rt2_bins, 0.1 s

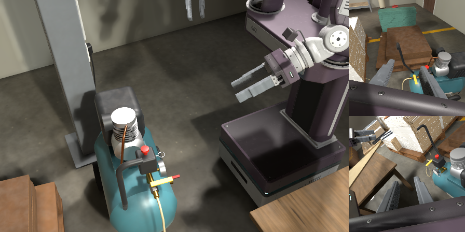R 359 -194 862, 35 80 -49, 79 -53 -30, 34. L 467 248 884, 84 -24 -49, -39 -89 -23, 57. Camera 923 843 1503, -30 -66 -69, -90 43 -3

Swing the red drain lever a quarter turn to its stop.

0 132 130 110 123 128 125 255 134 122 127 128 132 124 123
